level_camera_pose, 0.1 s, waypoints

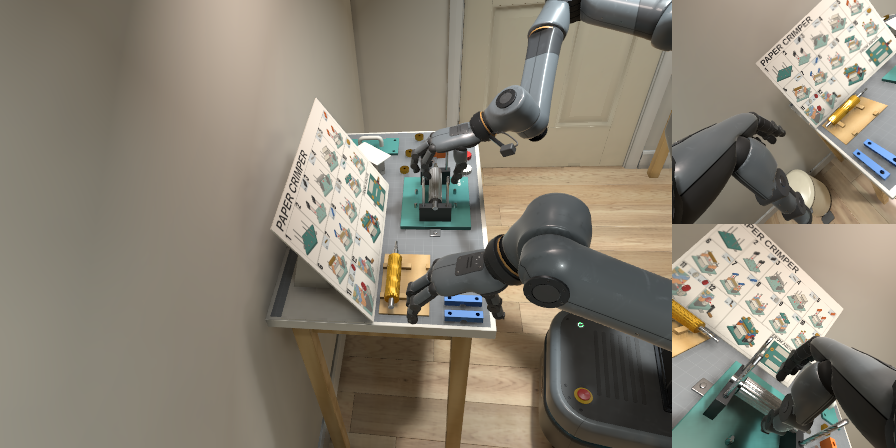R 134 709 867, -27 96 6, -95 -28 15, 58, tips 17 2 124, 25 63 123, 6 91 126, -14 63 119. L 100 611 432, 0 100 0, 96 0 -29, 96, tips 17 13 122, 29 -106 123, 6 -107 125, -18 -107 121. Base. Camera 1609, -9 69 72, 99 14 0
R534677467473596506405472515058t500500500i500500500m500500500r500500500 L525653358500600500596500471096t500500500i500500500m500500500r500500500 B500500500

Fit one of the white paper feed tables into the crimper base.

R534677467473596505405473516072t500488498i499478489m500523497r501481490 L525653358500600500595500470096
